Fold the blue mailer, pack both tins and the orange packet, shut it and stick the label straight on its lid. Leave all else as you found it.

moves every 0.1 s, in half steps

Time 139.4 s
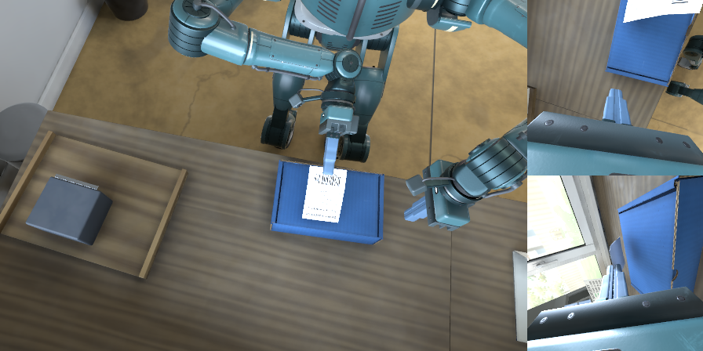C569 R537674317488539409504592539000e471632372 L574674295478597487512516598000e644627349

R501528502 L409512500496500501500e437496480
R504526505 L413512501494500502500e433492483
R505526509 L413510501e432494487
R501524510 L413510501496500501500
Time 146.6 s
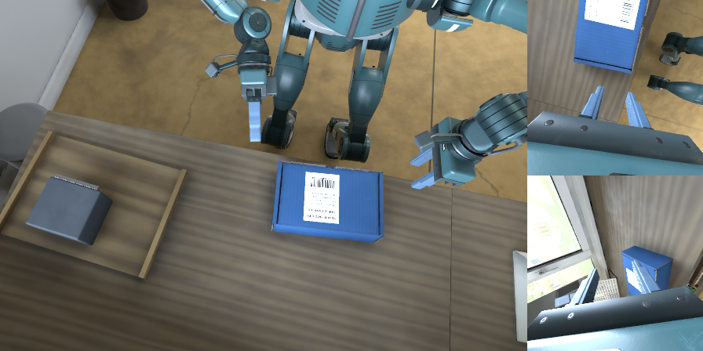C569 R500666332504548413502587548060e446601419 L581670315479598496513506599040e656624356

hold
hold
hold
hold
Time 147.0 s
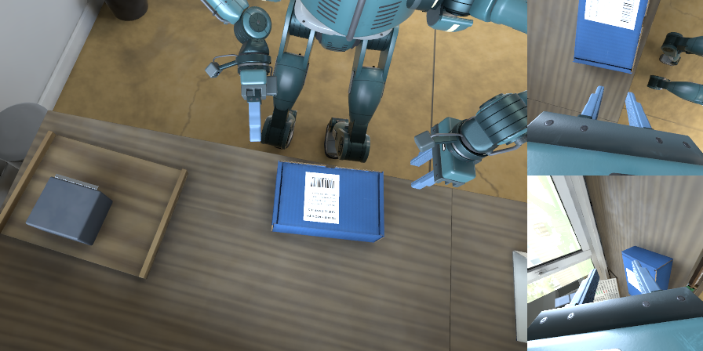C569 R500666332504548413502587548060e446601419 L581670315479598496513506599040e656624356

done
